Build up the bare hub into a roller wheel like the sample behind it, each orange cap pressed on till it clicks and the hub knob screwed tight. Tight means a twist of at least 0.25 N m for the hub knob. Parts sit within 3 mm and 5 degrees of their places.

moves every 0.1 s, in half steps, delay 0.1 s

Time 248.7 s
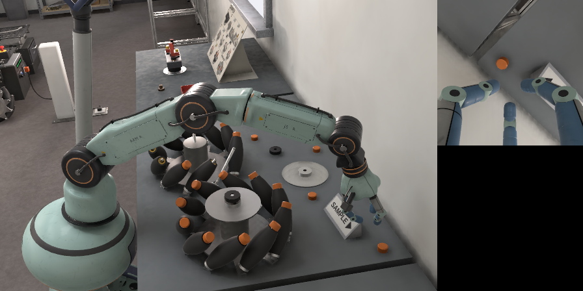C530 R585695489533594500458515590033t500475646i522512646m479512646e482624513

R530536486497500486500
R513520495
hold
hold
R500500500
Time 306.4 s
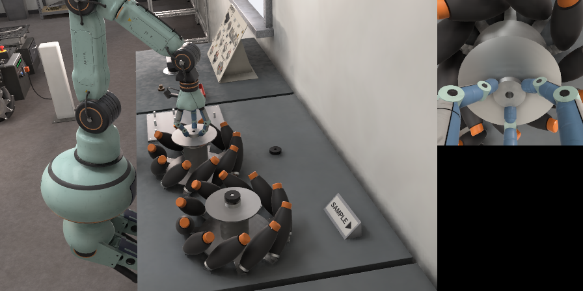C530 R469682595500600500587500549037t500473646i522513646m477514646e398573614

R500510500t500510497m509492496
R502510500
R500508500
R500508500
R500510500t500509496i492493496m508493496
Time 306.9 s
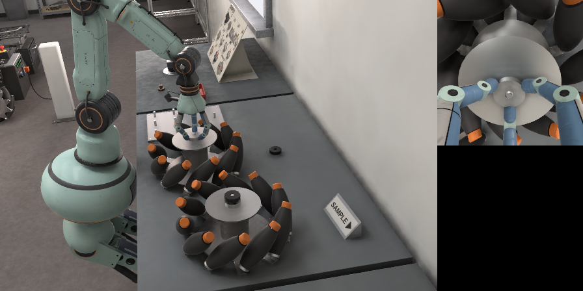C530 R469685595500600500587500549037t500473647i522513646m477513646e400573614

R500510500t500508497i493493497m508494497
R498510500
R498510500t500510496i492493496
R500508500m508493496
R500506500
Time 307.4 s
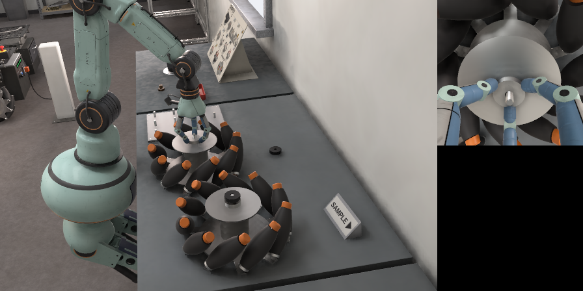C530 R469688595500600500587500549037t500473646i523512646m477513646e402573613

R500498500i491492496m510492496
Rt500511497
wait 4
Rt500507498i494495498m506495498
Rt500501500i499499500m501499500
R502498500t500498500i501501500m499501500
R502494500t500496500i503502500m497502500
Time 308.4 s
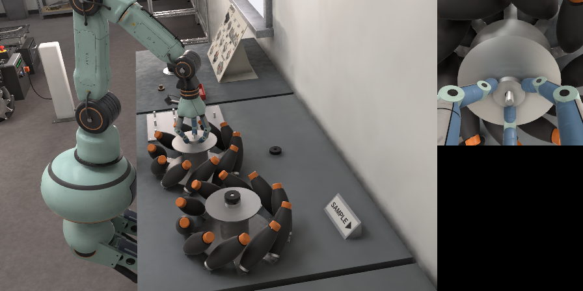C530 R469687595500600500587500549037t500473647i523512646m477513646e402573613

R502482500t500492500i507504500m493504500
R506470499500498500500t500486499i513507500m488507500
R529466500500492500500t500490499i510506500
R559470500498484500500
R584482501498478500500t500499500
